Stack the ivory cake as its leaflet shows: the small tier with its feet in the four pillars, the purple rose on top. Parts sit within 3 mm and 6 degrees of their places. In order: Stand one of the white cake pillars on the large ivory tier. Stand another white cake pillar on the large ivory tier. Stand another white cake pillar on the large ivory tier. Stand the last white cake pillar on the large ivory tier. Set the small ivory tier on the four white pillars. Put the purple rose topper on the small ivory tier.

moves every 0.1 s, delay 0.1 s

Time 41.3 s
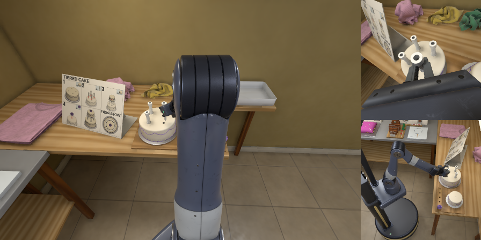C541 R477623412452561563580500561015e507532310

hold
R500501499
hold
hold
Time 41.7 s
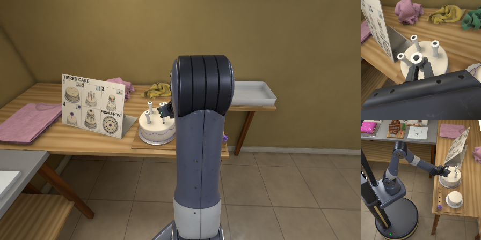C541 R476625413452561563580500560015e506533312

hold
R501504500
R501508500
R500509500
R500509500
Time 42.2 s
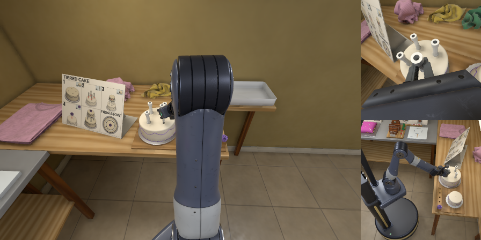C541 R476627413452561563580500561015e506533313

R500511499
R501512499
R501514500
R500516500
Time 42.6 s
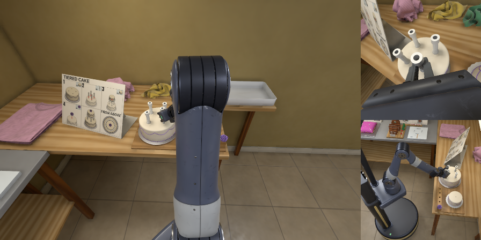C541 R476631413452561563580500561015e506535317

R500515499
R500511499
R501506500
hold
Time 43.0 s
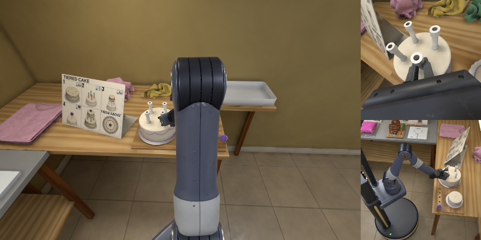C541 R476638412452561563580500560015e506537321

hold
hold
R500501499500501499519
hold
R500500500500500500500
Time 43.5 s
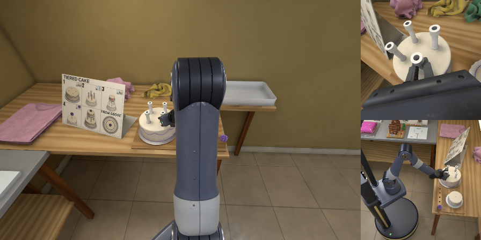C541 R476638413453561564580500560018e506537321

hold
hold
hold
R502498497
R505494493
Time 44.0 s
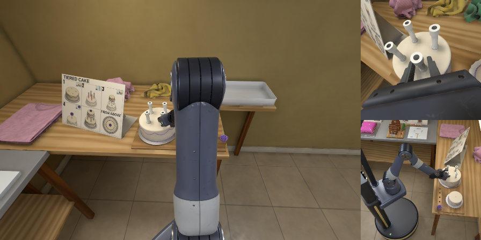C541 R476638413453561564580500560034e506537321

R510488487
R515482482499500501500
R522482482497500503500
R530487487494501507500
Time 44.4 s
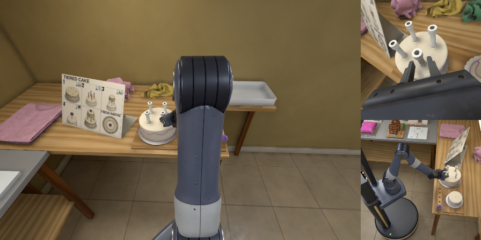C541 R480633408452561563580500560034e508534315

R534494494492502511510
R534499501490502513500
R534503504489502513514
R533503505488502513500
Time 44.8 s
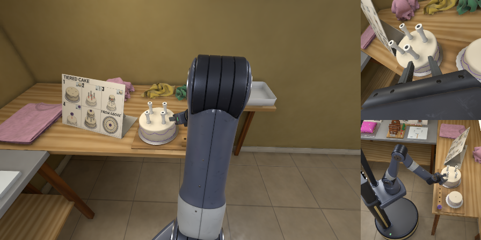C541 R493630405445560558580519557044e514534313

R532502505489502514500
R531502505489502514500
R530502505489502514510
R530502506489502513500
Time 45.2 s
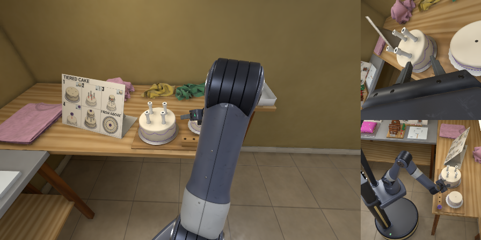C541 R507631407434556550575544549049e524539321

R531502505489502513500
R530502505489502514500
R529501505489502514509
R530501505489502513500
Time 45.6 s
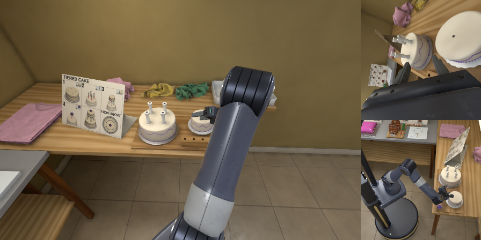C541 R520632409424549543565566538059e534546328

R531501505489502513500
R530501505490503514500
R530501506490503514510
R531500505489502514500
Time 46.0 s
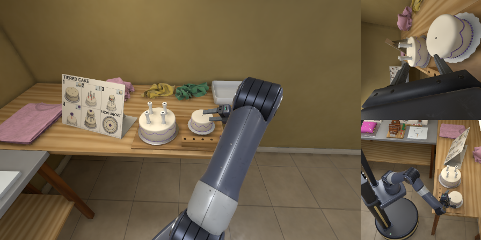C541 R534633411417539538550583524068e545556334

R532500505489502514507
R532501506489502514500
R532504507489502513506
R530511507490502513500
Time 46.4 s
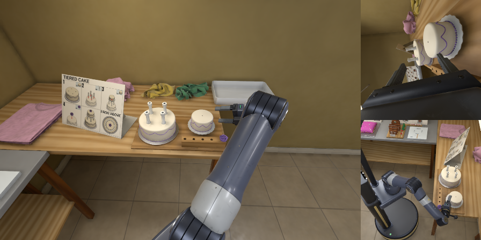C541 R547633414411527536532594508084e556569338

R524520506492502511500
R513530505494502508500
R504531504
R498527502499501502500
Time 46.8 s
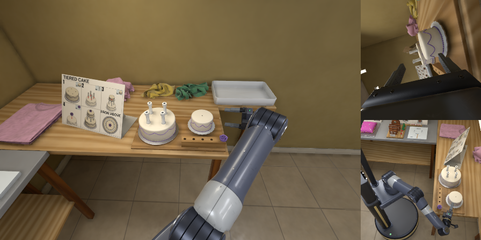C541 R558642416408517535516599495090e564587342

R497518501
R498509500
hold
hold
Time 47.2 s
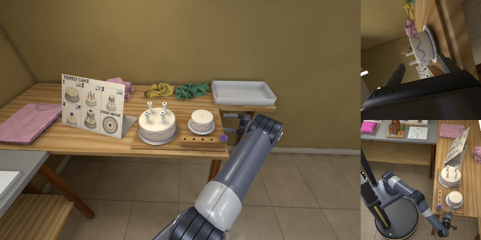C541 R558650417408515535514599494090e565593344

hold
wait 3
R498499499
hold
hold
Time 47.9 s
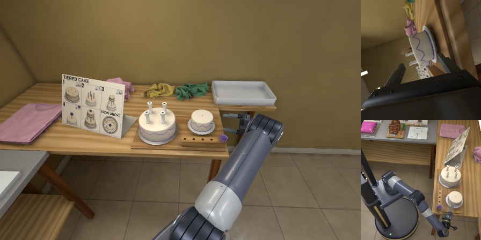C541 R557650417408516536514599494090e565593344

hold
R494503501
R489506504
R484508505
R483509505
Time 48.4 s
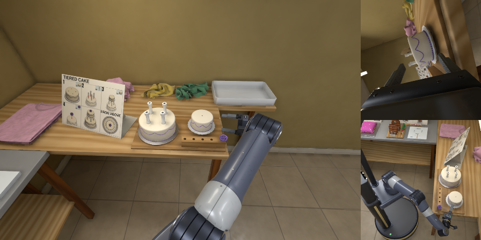C541 R555652418408516536514599494090e564593345

R483507506
R484504506
R485501504
R486500504
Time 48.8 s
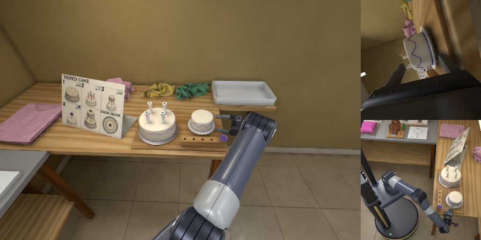C541 R548655421408516536514599494089e561593347

R487500504
R488500504
R488500503
R486499504
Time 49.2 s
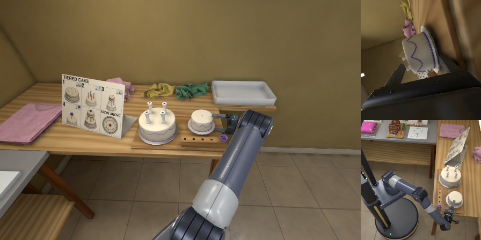C541 R544655423408516536515599494089e559592349

R485499504
R486499504
R487499504
R487499504
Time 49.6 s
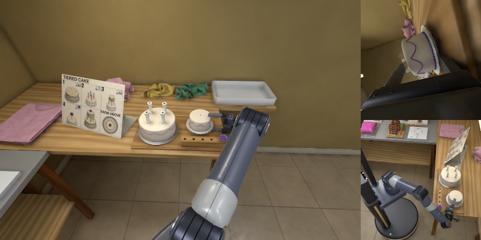C541 R539655424408516536515599494090e556590350

R487499504
R488499503
R492499502
R495499501
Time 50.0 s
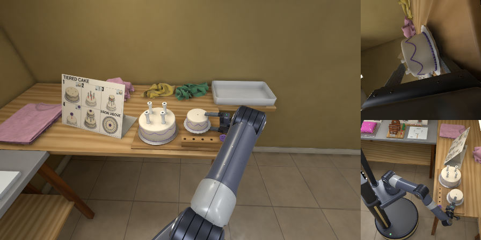C541 R534655426408516536515599494090e554590351

hold
R498499500
hold
hold
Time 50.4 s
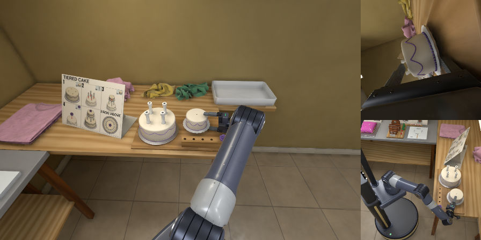C541 R533655427408516536515599494090e553590352

hold
R496499500
R493499501
R492499502
R491499502
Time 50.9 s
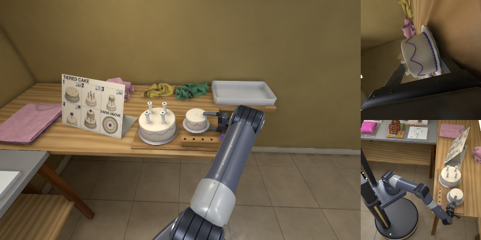C541 R532655427408516536515599494090e552589352

R491499502
R492499501
R494499501
R496499500
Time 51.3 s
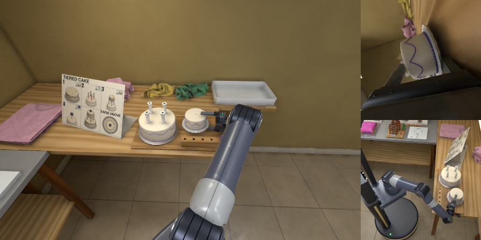C541 R529655428408516536515599494090e551589353

hold
hold
hold
R499499499502499501494
R500499498503499503500
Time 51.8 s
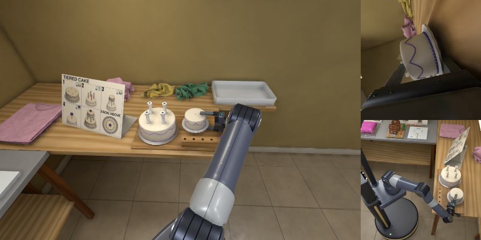C541 R528655428408516535515599494090e550589353

R501499498503500504500
R501498497503500504500
R501498498503500503500
hold
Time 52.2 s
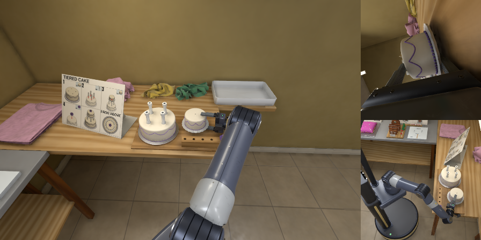C541 R529655427407509535509600499084e551591353

R500499499500500500500
R499498499500500499476
hold
R500499499500500500500
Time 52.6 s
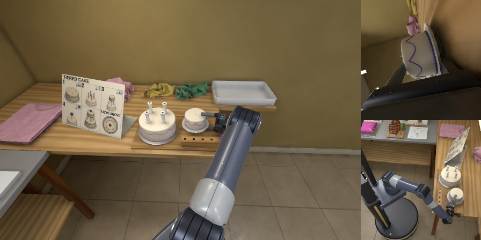C541 R529655427407509536509600499080e552592353

hold
hold
hold
R500493498
R500485498500500500500
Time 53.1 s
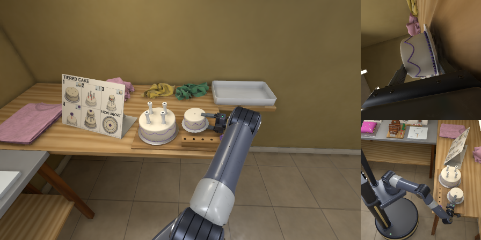C541 R529655428407508536508600500075e552592353

R499472499500500502500
R498463499501500504500
R496457498501500504500
R494455498501500504500
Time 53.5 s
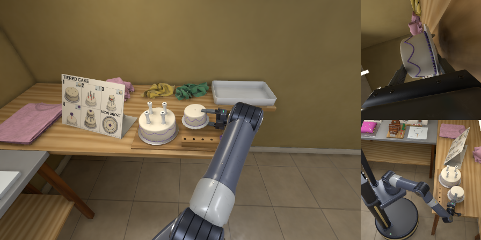C541 R529645427407508536508600499075e550585351

R490454497501500505500
R485456496
R477458495501499503500
R470462493501499503500
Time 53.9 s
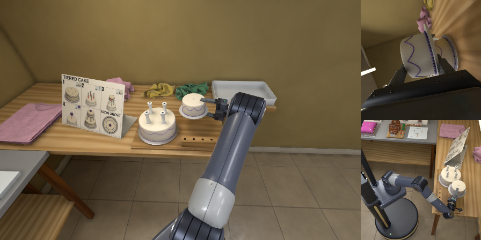C541 R524627427407504536503600499075e546573347

R465468492501500503500
R460473491501500503500
R455479490
R452484490
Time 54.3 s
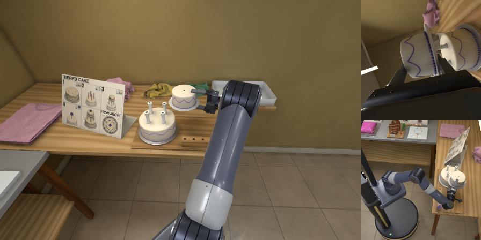C541 R510613424407501536501600500075e537560343

R452487489
R453489489
R455492490
R460497491
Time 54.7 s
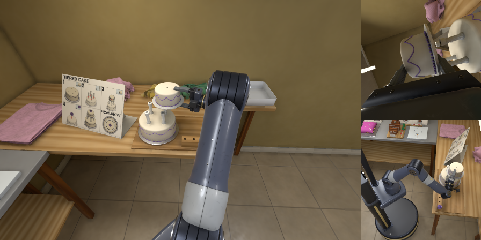C541 R489608420407501536501600499075e526552338

R472505493
R484509496
R494507498
R499502498
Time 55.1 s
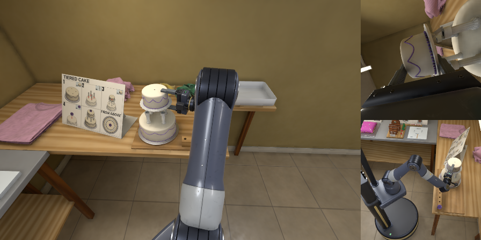C541 R476610418407501536501600499075e519550338

hold
hold
R500498499
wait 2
R500498499
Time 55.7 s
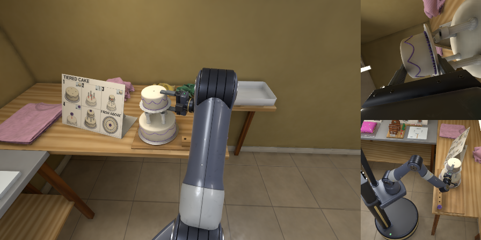C541 R476612418406501535501600499075e519551339

hold
hold
R501498498
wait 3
R500502499501501502500
R500507498
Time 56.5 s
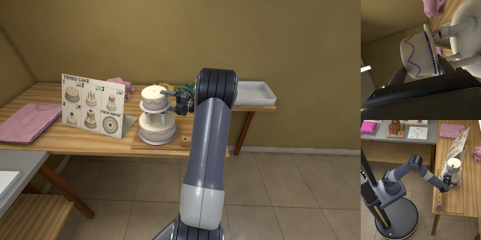C541 R476612418406501535501600499075e519551339

R499509498
R500507499
R500506499
R500506499
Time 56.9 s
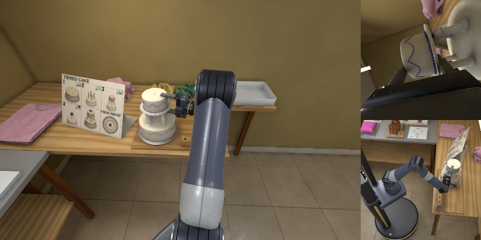C541 R476616417407500536500600500075e520552341

R500503499
hold
hold
R500500499500500500515
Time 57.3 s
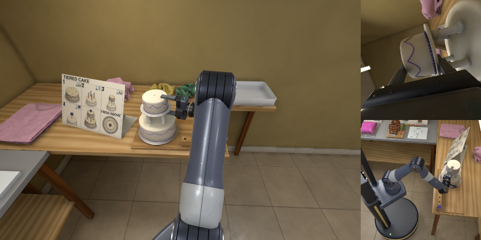C541 R476617418407500536500600500075e520554342

hold
hold
R500500499
R501500499
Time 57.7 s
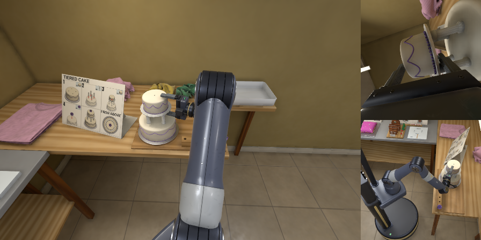C541 R476618418407500536500600500090e520553342

R506499497
R513499494
R522499491
R529500488
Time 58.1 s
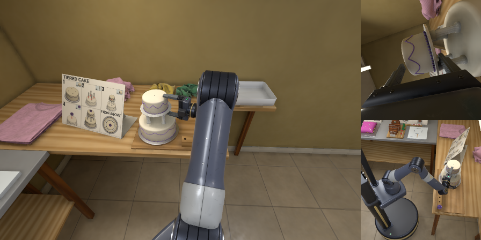C541 R480618416407500536500600500090e521553341

R532500487500500499500
R533500486501500498500
R534502485503500495500
R535505484506500491495
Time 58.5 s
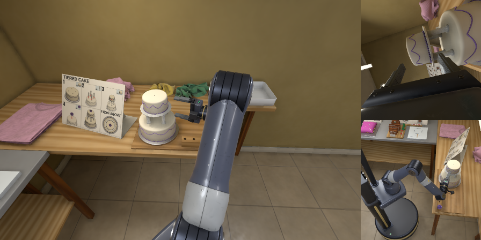C541 R494618410407502537502600501090e528552338

R531507485508499488500
R526507487509499486500
R524508488510500485500
R524508488510500485495
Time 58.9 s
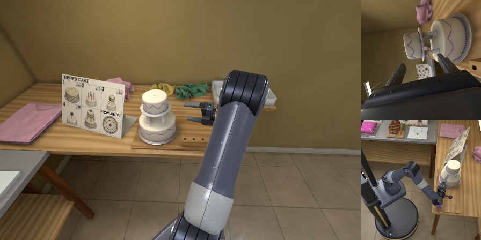C541 R507621404408515537521597513085e534550333

R523508488509500485500
R523507489509500485500
R523507489510500485500
R523508490510500485494
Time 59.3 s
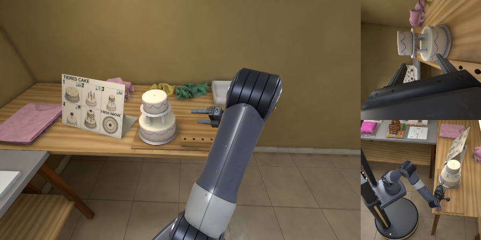C541 R517625400413529540541587526080e537546327

R523507489510500485500
R523507489509500485500
R524507490509500485500
R523507490510500485495
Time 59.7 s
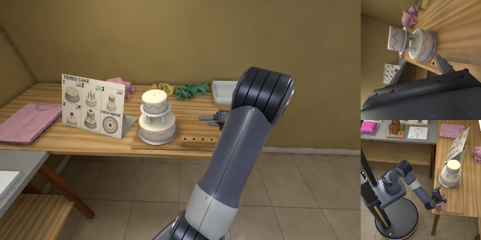C541 R527628395421542546559571537074e538543321

R523506490510500485500
R523506489509500485500
R524506490509501486500
R524506490510501486495
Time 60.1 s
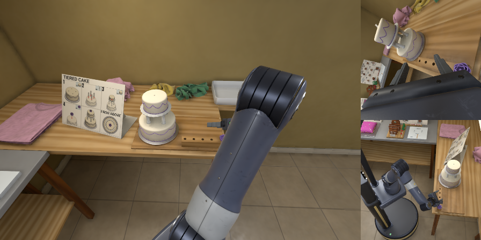C541 R538631390432551553573550546069e539541316

R524507490510500485500
R525506490509500485494
R525506489509500485500
R525507490509500485500
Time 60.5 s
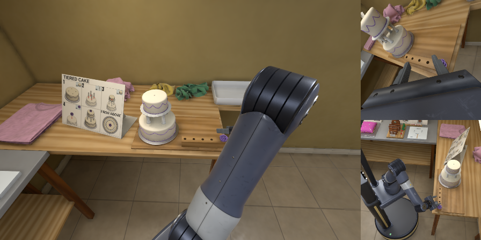C541 R549634386444556561582526551058e540539311

R522511493509500486500
R517515498508500488500
R509517503505501492500
R501517507503501496500
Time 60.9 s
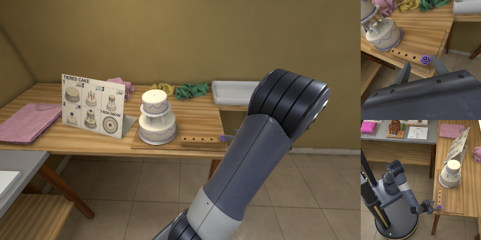C541 R557639384455558568585503553058e542539309

R498511506501500498500
R498505503
hold
hold
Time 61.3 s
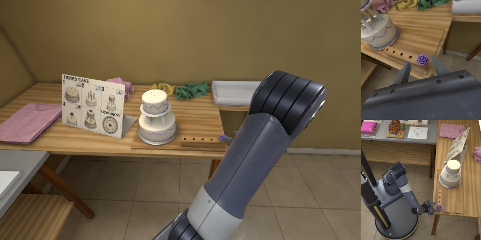C541 R557643386457558569585500553058e544541312

hold
hold
hold
R499500500
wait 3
R498503502
R496508505
R495512508
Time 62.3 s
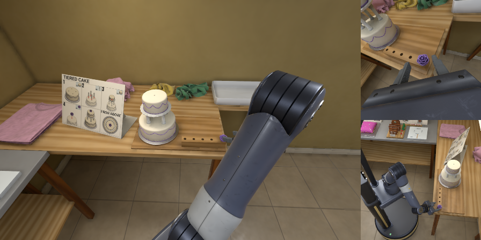C541 R557644387457558569585500553058e545542312

R494515510
R493516511
R493516510
R494513508
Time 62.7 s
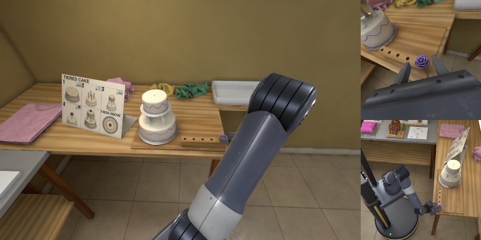C541 R554651391457559569585500553058e546545317

R495509505
R497505503
hold
hold
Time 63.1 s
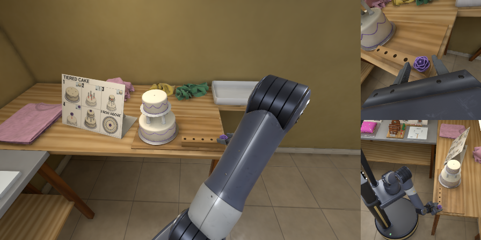C541 R553655393457559569585500553058e548548321

hold
R500499499500500500473
hold
hold
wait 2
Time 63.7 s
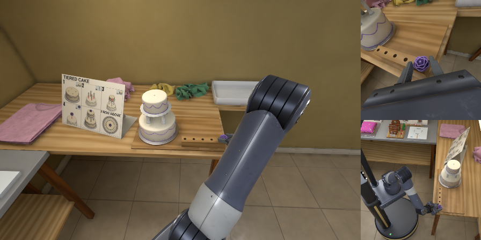C541 R553654393457559569585500553040e548548321

hold
R499496500
R499489500
R499479500500500500490
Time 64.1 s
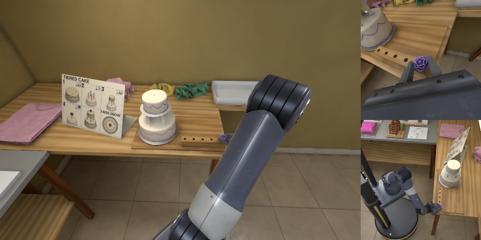C541 R553653393457559569585500553038e547547321

R500468499
R495460501
R487458504
R475461508
